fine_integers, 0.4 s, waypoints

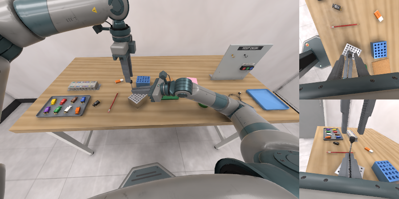R 537 -2 105, 46 81 -37, 87 -49 1, 4. L 542 14 196, 1 0 -100, 96 -27 1, 34. Camera 131 -11 492, 64 -12 -76, -18 -98 0
53741,-186,10486,-19161,-11217,-13048,370,54171,1427,19635,24968,18983,83,3403

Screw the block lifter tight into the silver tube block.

53763,-489,10510,-19156,-11149,-12869,68,54234,1232,19649,24992,18973,84,3403
